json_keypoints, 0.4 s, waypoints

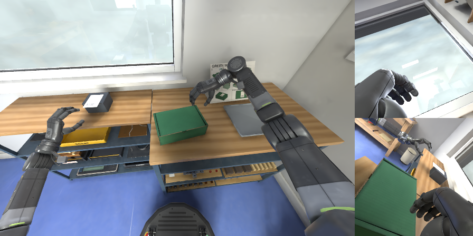R 588 -111 126, -2 20 -98, -11 97 21, 52, tips 15 13 124, 22 80 126, 4 80 126, -13 81 122, -27 83 110. L 515 477 107, 92 -29 -25, -27 -2 -96, 46, tips 15 -16 124, 22 -78 126, 4 -77 125, -13 -78 122, -27 -80 109. Base. Head 0 42. Camera 125 2 519, 68 0 -74, 0 -100 0
{"right": {"points": [591.2, -135.2, 243.8, 592.4, -145.7, 119.0, 584.4, -75.7, 133.8], "thumb": [14.6, 13.4, 124.3], "index": [21.5, 80.4, 125.9], "middle": [4.0, 80.5, 125.5], "ring": [-12.7, 81.0, 121.9], "little": [-27.1, 82.6, 109.5]}, "left": {"points": [403.9, 511.4, 137.6, 505.6, 475.9, 75.4, 523.6, 477.5, 139.0], "thumb": [14.7, -16.1, 124.2], "index": [21.5, -77.5, 126.0], "middle": [3.6, -76.9, 125.5], "ring": [-12.6, -77.8, 121.7], "little": [-27.1, -80.2, 109.0]}, "base": [0.0, 0.0, 0.000], "head": [0.002, 0.727]}

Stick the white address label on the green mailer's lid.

{"right": {"points": [590.8, -134.9, 244.0, 591.4, -141.1, 120.1, 584.4, -79.6, 133.1], "thumb": [14.6, 18.4, 124.3], "index": [20.5, 74.4, 125.9], "middle": [4.0, 75.5, 125.6], "ring": [-12.7, 76.0, 121.9], "little": [-27.1, 79.6, 109.5]}, "left": {"points": [444.2, 519.6, 120.0, 547.2, 484.2, 62.2, 562.7, 485.6, 116.8], "thumb": [14.7, -21.1, 124.2], "index": [21.5, -70.5, 125.0], "middle": [3.6, -71.9, 125.5], "ring": [-12.6, -72.8, 121.7], "little": [-27.1, -74.2, 109.0]}}
